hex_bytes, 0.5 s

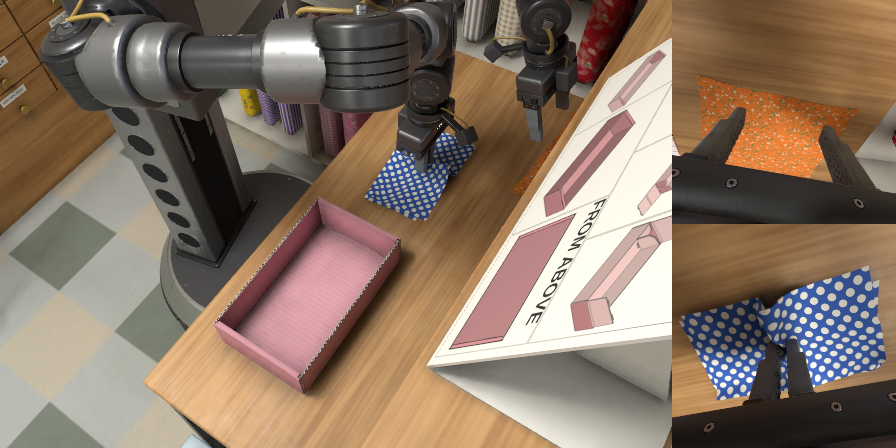R 88 861 706, 0 100 0, -57 0 -82, 8. L 304 810 748, 21 97 -15, 63 -2 78, 78. Base. Camera 887, -6 83 56, 100 8 0

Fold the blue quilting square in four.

7F6814694800800800F4C8008008008008008004A1800800800
